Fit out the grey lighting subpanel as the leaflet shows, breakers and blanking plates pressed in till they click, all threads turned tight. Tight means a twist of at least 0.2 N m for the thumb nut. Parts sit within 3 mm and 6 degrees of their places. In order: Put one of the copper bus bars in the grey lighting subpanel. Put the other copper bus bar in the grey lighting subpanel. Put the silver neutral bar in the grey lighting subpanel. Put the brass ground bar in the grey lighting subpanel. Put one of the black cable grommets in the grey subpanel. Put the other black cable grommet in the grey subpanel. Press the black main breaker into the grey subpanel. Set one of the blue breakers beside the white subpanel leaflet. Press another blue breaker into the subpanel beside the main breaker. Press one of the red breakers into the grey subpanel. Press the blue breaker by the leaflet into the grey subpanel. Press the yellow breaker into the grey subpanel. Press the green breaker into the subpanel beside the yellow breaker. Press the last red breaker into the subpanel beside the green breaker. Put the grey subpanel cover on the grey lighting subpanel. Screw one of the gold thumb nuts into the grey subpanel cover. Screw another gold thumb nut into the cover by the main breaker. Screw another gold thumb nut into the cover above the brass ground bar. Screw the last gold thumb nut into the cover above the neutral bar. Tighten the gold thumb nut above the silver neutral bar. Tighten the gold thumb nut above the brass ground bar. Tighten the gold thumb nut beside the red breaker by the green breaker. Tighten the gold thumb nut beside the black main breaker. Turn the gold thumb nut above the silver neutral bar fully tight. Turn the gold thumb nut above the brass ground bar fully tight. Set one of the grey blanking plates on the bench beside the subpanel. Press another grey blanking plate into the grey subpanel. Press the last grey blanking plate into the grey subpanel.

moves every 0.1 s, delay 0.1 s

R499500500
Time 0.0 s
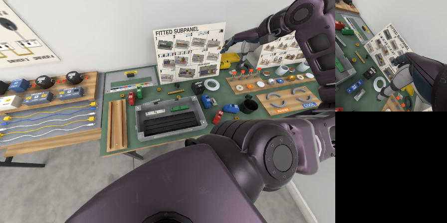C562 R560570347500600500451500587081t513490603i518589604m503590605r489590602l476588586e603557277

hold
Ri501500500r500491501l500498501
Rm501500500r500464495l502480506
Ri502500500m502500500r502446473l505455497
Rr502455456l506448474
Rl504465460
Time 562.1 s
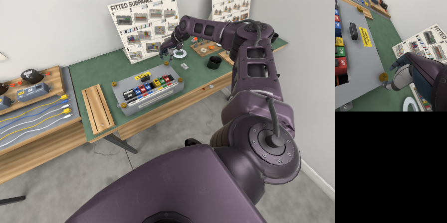C562 R496605390500600500408500539021t512516604i513562605m505536563r492534555l482533550e555548330

hold
hold
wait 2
R499502498t500504500i500497500m500500499
R499504497t501509499i501492499m500500498r500500499l500500499
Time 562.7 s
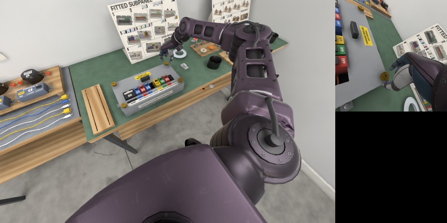C562 R496605390500600500408500539021t512516604i513562605m505536563r492534555l482533550e555548330

R499507497t500504500i500497500m500500499r500499500l500501500
R499507498t500498500i500501500l500500501
R499507498m500500501r500500501l500500501
R499506499
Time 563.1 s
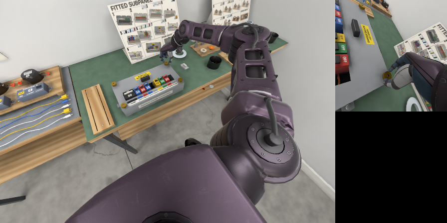C562 R495608390500600500408500539015t513520604i513559605m505536562r492533555l482533550e555550330

R500504498
hold
hold
hold
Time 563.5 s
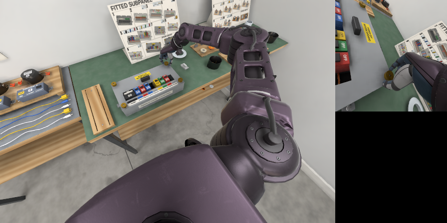C562 R495610389500600500408500539019t512517604i513561605m505536562r492534556l482533550e555550330

Rt500507500i500495500
Rt500505500i500494500
Rt501516496i501486496m500500498r500500498l501500498
Rt500504500i500495500m500501500r500500499l501500500
Rt500504499i500495499
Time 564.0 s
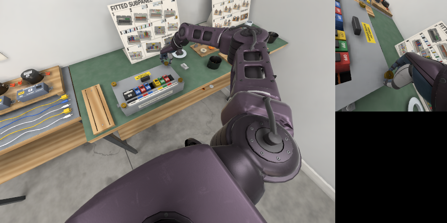C562 R495610389500600500408500539011t513523604i513556605m505537562r492534555l482533550e555550330

Rt502517494i503482494m500500499r500500499l500500499
Rt504531486i506469485m500500497r500500497l500500498
Rt504534483i507466481
Rt504534483i507466481m500500497l501500498
R499499499m500500497r500500498l501500498
Rr500500498
Rm500500497r500500498l500500498
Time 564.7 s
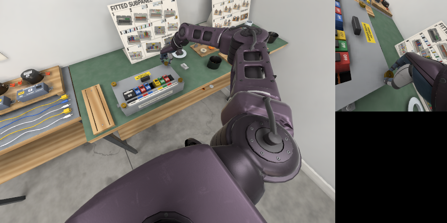C562 R495610389500600500408500539008t513525604i513554605m505537557r492534551l483533547e555550330

hold
Rm500500498r500500498l500500498
hold
Rm500501498r500501498l500501498
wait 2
R500499499500506500500e502494500
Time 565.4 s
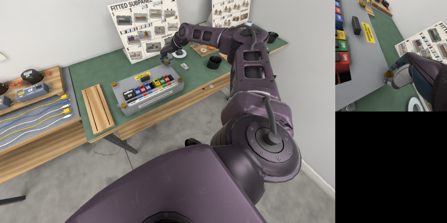C562 R495610389500600500408500539009t513525604i513554605m506538553r492534548l482534543e555550330

R500499499500513500500
R500499500500517500500t503534482r499501499l500501500
R500499500500517500500
R500499500501511500500
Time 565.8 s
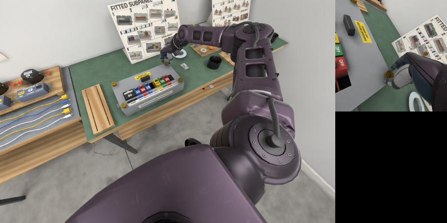C562 R495610390500600500416500554009t511525604i513554605m506538553r492535547l482534543e557547330

hold
R500499501500501500500
Rt509534483i506467482r500501500
hold
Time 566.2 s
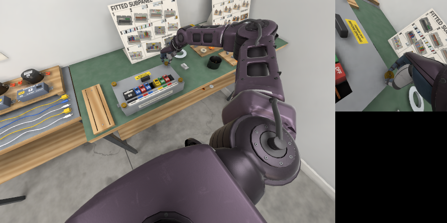C562 R495610390500600500420500560009t509525604i514554605m506538553r491535547l482535543e557546330

R500499501501503500500
R500499500501509500500
R500499500500513500500
R500499500500515500500t510535482
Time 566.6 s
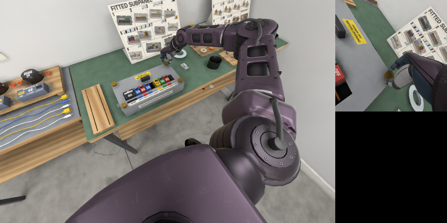C562 R495610390500600500424500565009t509525604i514554605m506538553r491536547l482535543e557544330

R500499501500512500500e496489501
hold
hold
R501499501501501499500t514535482
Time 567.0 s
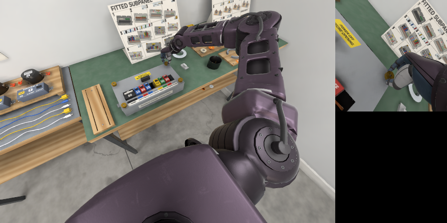C562 R495610390499600500433500574008t507525603i515553605m506538553r491536547l482535543e556541330

hold
hold
R501499501500506500500t515536482i505469483e501503500
R501499501500511500500
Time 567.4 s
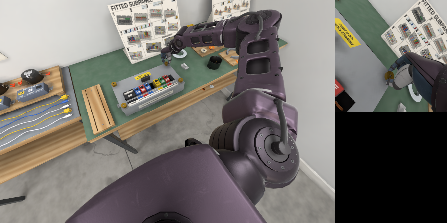C562 R495610390500600500434500575008t507525604i515553605m506538553r491536547l482535543e556541330

R501499501500513500500e501503500
R501499501500512499500t516536481
R501499501500509499500
Rt518536480
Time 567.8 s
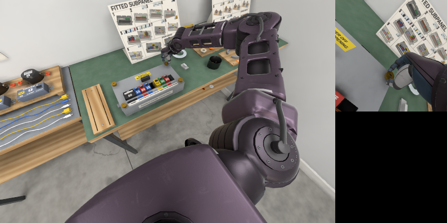C562 R495610390500600500446500584008t505525603i515552605m506538553r491536547l482535543e556542330

hold
Rt520537480
hold
R502499501500504500500
R502499501500508500500
